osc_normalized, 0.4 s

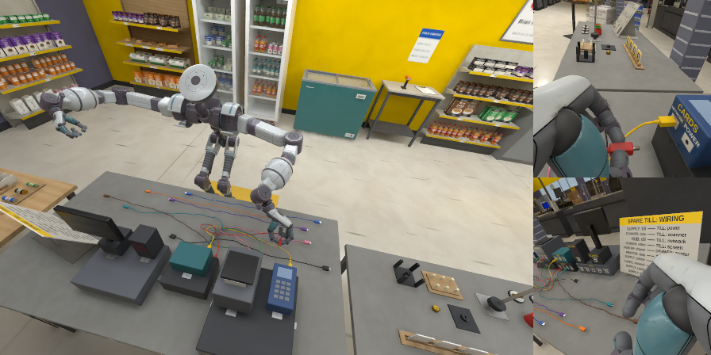R 563 -557 307, -21 73 -65, 96 27 0, 10, tips 24 36 133, 26 80 135, 9 54 92. L 856 693 131, 62 11 -77, 12 -99 -4, 0, tips 23 -43 133, 27 -70 136, 9 -57 78. Base. Camera 1386 664 1013, -74 -10 -67, -21 97 9

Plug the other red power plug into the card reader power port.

[0.000, 0.000, 0.000, 0.000, 0.000, 0.000, 0.83, 0.000, 0.000, 0.000, 0.000, 0.000, 0.000, 0.000, 0.000, 0.000, 0.256, 0.126, -0.100, 0.261, 0.072, 0.027, 1.00, 0.000, 0.000, 0.000, 0.000, 0.000, 0.000, 0.000, 0.000, 0.000, 0.000, 0.000, 0.000]
